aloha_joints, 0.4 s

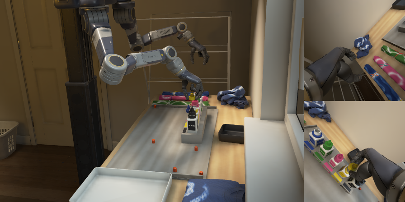R joints 52 57 -101 103 31 -60 43, 484 -118 190, 0 0 -100, 95 32 0, 23, tips 15 26 124, 24 64 125, 7 64 125, -10 43 56, -22 42 51. L joints 87 50 -69 84 67 -70 -32, 463 459 228, 0 0 -100, -97 26 0, 60, tips 15 -9 124, 24 -84 125, 7 -84 125, -10 -40 66, -22 -39 60. Torso joints 735. Base. Camera 652 -1601 674, -22 92 -32, 97 22 -5
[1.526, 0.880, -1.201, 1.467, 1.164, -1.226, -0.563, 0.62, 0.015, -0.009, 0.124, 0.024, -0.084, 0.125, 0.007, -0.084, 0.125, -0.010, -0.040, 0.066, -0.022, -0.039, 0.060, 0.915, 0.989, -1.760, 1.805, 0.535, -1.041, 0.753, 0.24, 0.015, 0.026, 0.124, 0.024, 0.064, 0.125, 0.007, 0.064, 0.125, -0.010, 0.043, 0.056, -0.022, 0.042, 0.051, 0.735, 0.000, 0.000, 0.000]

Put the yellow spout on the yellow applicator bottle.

[1.526, 0.880, -1.202, 1.468, 1.163, -1.226, -0.562, 0.63, 0.015, -0.009, 0.124, 0.024, -0.084, 0.125, 0.007, -0.084, 0.125, -0.010, -0.040, 0.066, -0.021, -0.039, 0.060, 0.951, 0.979, -1.792, 1.740, 0.560, -0.948, 0.676, 0.08, 0.016, 0.040, 0.121, 0.023, 0.058, 0.123, 0.006, 0.058, 0.123, -0.010, 0.043, 0.055, -0.021, 0.042, 0.051, 0.735, 0.000, 0.000, 0.000]
